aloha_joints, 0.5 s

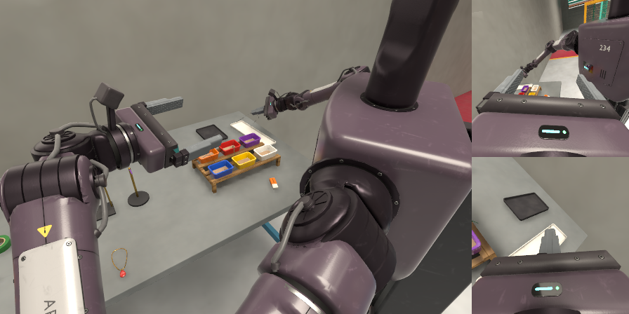R joints 34 79 -71 55 11 28 -120, 564 -678 134, 89 5 -45, 27 -85 45, 0. L joints 47 74 -29 122 -31 67 -114, 350 100 502, -33 -94 -7, -90 33 -28, 110. Torso joints 794. Base. Camera 88 445 730, 37 -72 -58, -89 -46 0
[0.821, 1.289, -0.507, 2.129, -0.542, 1.168, -1.998, 1.00, 0.601, 1.379, -1.232, 0.953, 0.191, 0.486, -2.102, 0.00, 0.794, 0.000, 0.000, 0.000]

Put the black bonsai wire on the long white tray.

[0.821, 1.288, -0.507, 2.129, -0.542, 1.168, -1.998, 1.00, 0.626, 1.321, -1.245, 0.841, 0.177, 0.586, -2.166, 0.00, 0.794, 0.000, 0.000, 0.000]
